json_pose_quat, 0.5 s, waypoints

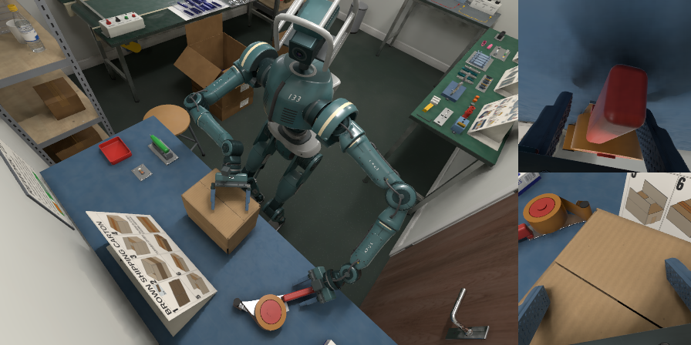R 483 166 203, 50 60 -62, 77 -64 0, 109. L 442 539 29, 65 -29 -70, 41 91 1, 60. Base. Camera 740 477 1019, -44 -36 -82, -75 65 11
{"right": {"position": [0.483, 0.166, 0.203], "rotation": [0.185, -0.814, -0.383, -0.396], "gripper": 0.109}, "left": {"position": [0.442, 0.539, 0.029], "rotation": [0.377, 0.197, 0.902, -0.077], "gripper": 0.060}, "base": [0.000, 0.000, 0.000]}

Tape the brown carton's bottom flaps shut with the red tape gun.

{"right": {"position": [0.485, 0.164, 0.189], "rotation": [0.174, -0.821, -0.385, -0.385]}, "left": {"position": [0.450, 0.535, 0.020], "rotation": [0.375, 0.192, 0.904, -0.075], "gripper": 0.020}}
